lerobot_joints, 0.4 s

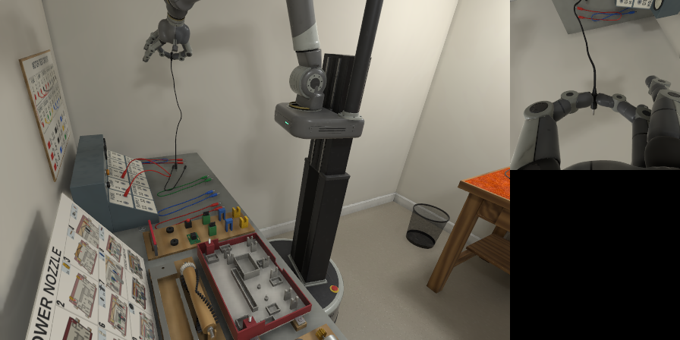R joints -2 11 -4 103 154 -75 -139, 583 -201 538, 14 -68 -72, 99 4 15, 4, tips 0 -15 159, 30 95 176, 0 12 161, -30 95 176. Torso joints 919. Base. Camera 566 1036 609, -26 -87 -43, -96 26 6
{"j1.pos": -2.2, "j2.pos": 10.5, "j3.pos": -4.2, "j4.pos": 103.0, "j5.pos": 153.7, "j6.pos": -75.4, "j7.pos": -138.5, "grip.pos": 3, "thumb_x.pos": 0.0, "thumb_y.pos": -15.3, "thumb_z.pos": 158.9, "index_x.pos": 30.3, "index_y.pos": 95.2, "index_z.pos": 176.0, "middle_x.pos": 0.0, "middle_y.pos": 11.8, "middle_z.pos": 161.0, "ring_x.pos": -30.3, "ring_y.pos": 95.5, "ring_z.pos": 176.3, "t1.pos": 919.4, "forward.pos": 0.0, "left.pos": 0.0, "turn_left.pos": 0.0}

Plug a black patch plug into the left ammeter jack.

{"j1.pos": -2.2, "j2.pos": 10.5, "j3.pos": -4.2, "j4.pos": 103.0, "j5.pos": 153.7, "j6.pos": -75.4, "j7.pos": -138.6, "grip.pos": 0, "thumb_x.pos": 0.0, "thumb_y.pos": -10.3, "thumb_z.pos": 156.0, "index_x.pos": 30.3, "index_y.pos": 94.4, "index_z.pos": 176.9, "middle_x.pos": 0.0, "middle_y.pos": 4.7, "middle_z.pos": 157.0, "ring_x.pos": -30.3, "ring_y.pos": 95.3, "ring_z.pos": 176.4, "t1.pos": 919.4, "forward.pos": 0.0, "left.pos": 0.0, "turn_left.pos": 0.0}
